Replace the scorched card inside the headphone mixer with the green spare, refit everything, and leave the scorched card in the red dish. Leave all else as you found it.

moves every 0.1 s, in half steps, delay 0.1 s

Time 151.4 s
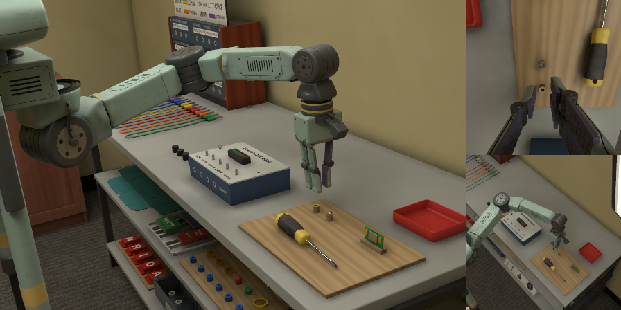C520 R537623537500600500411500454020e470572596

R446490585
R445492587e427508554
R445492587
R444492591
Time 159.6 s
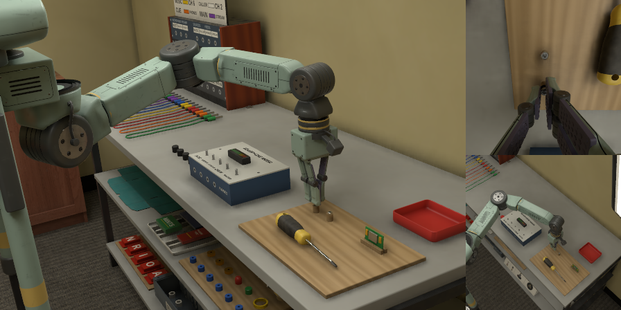C520 R537634539500600500411500454006e468570597

hold
hold
hold
R498500500500500500514
hold
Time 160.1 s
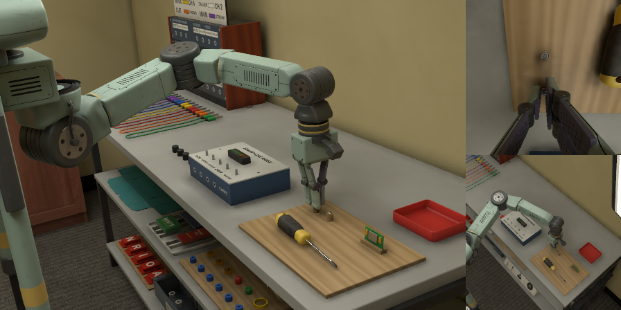C520 R537636539500600500411500454006e468570598

hold
hold
hold
hold
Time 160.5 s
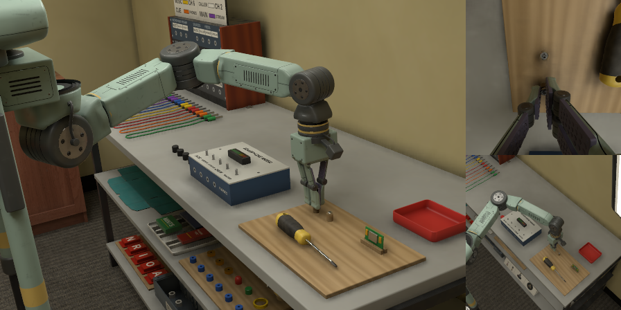C520 R537636539500600500411500454010e468570598

hold
hold
hold
hold
R499482502
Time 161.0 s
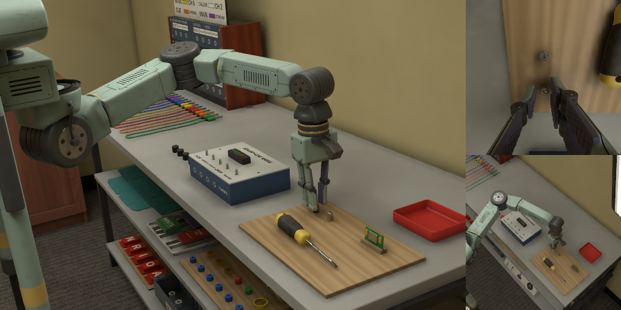C520 R537636539500600500411500454020e468570598

R496462509
R479450532
R462452554500500500522
R448462574
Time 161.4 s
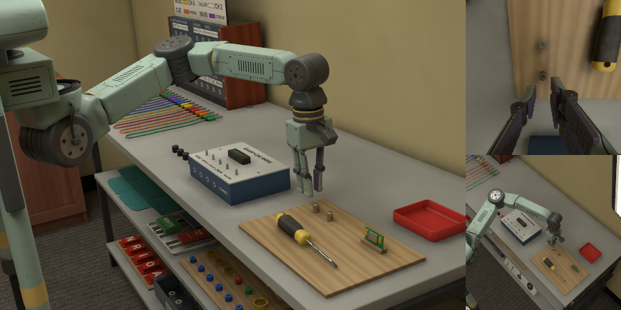C520 R533627546501600500411501454021e461566602

R441476582
R438482587
R437482589
R437482589
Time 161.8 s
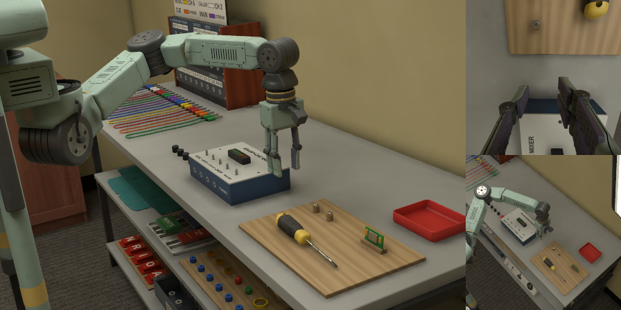C520 R521622562501600500411501454042e448564610

R437482589
R438482587
R439482589
R441484582
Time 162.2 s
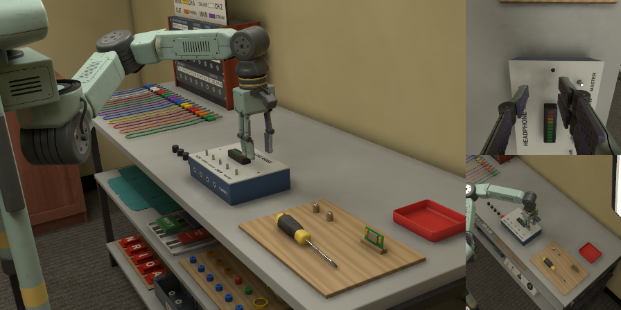C520 R505618583501600500411501454042e422564619

R448488574
R463504554500500502500
R482518527
R494516510
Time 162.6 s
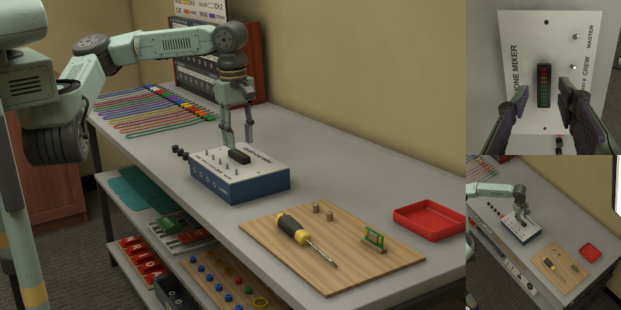C520 R497618595500600500411500455042e411566621

hold
hold
hold
R500514500
R500524500
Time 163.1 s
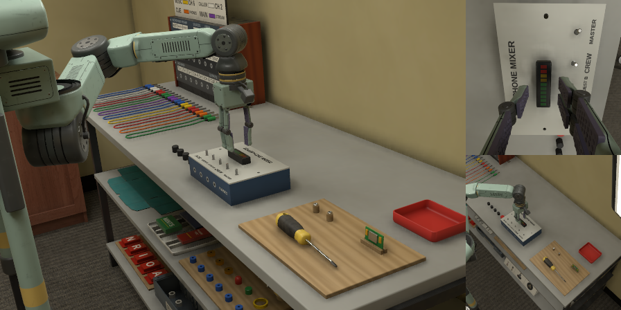C520 R497619595500600500411500454042e411566621

R500530500
R500528500
R500522500
R500514500
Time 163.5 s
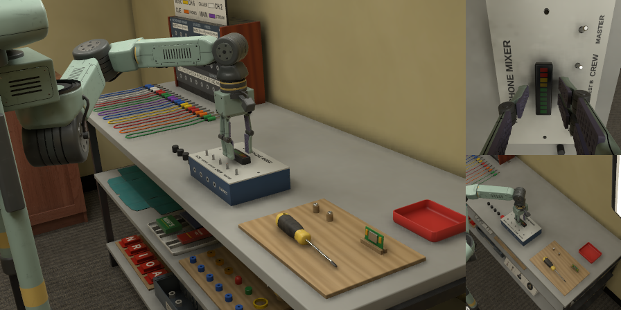C520 R497625595500600500411500455042e411569622

hold
R500502500
R500500500500500500471
hold
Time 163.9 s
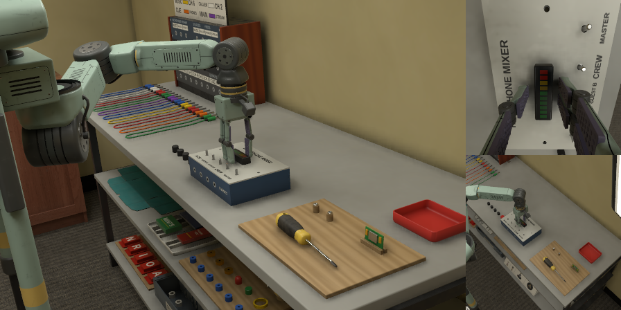C520 R497627595500600500411500455042e411570622

hold
hold
hold
hold
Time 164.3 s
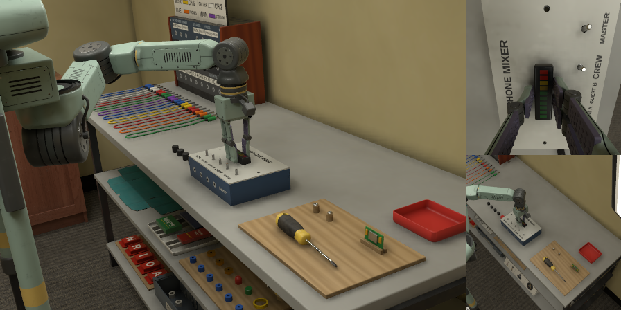C520 R497627595500600500411500455024e411570622

hold
hold
hold
hold
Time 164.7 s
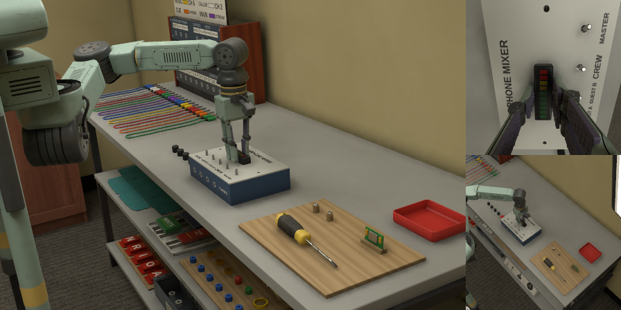C520 R497627595500600500411500455023e411570622

R500490500
R500482500
R500474500
R500474500
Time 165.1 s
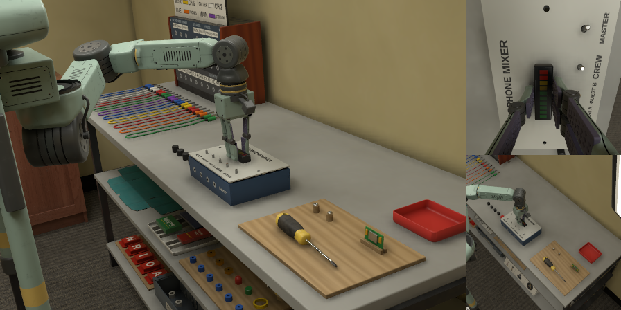C520 R497624595500600500411500455023e411568622

R500470500
R500470500
R500480500
hold
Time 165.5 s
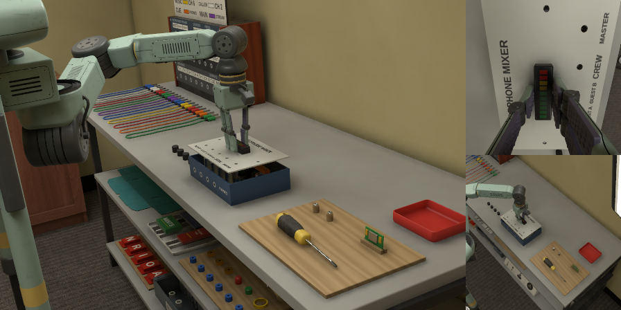C520 R497619595500600500411500454023e411566621

hold
R507486496
R520474491
R550482478
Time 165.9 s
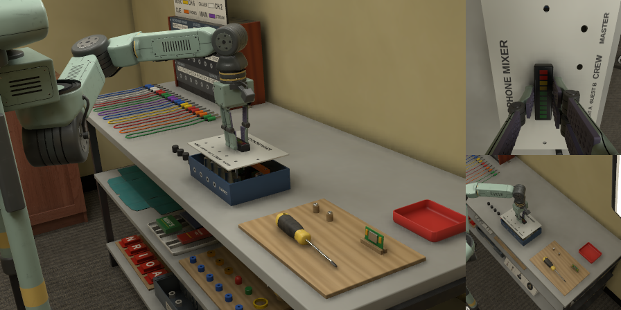C520 R498617595500600500411500454023e413564621

R577498467
R592506462
R593506459
R597506458
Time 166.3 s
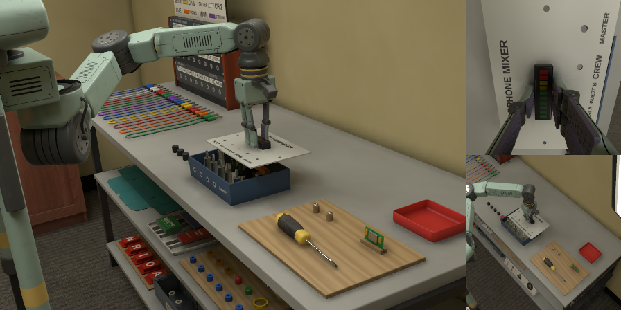C520 R515616588499600500411499455023e433564617

R599508458
R599508458
R597506458
R595506459
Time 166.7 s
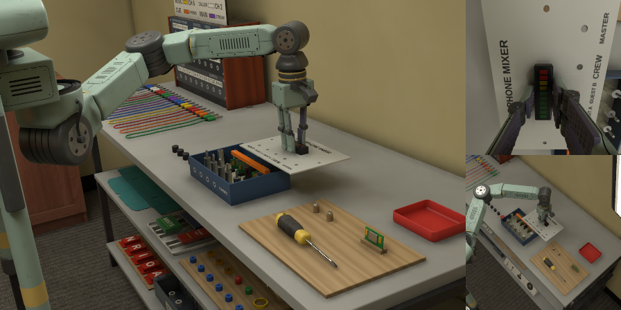C520 R536618579499600500411499455023e454565607

R597508458
R599508458
R597510460
R586526465
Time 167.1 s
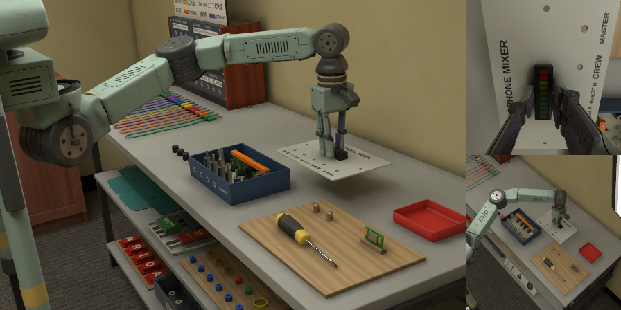C520 R555620571499600500411499454023e469568596

R571546471
R545566483
R516572496
R500556502
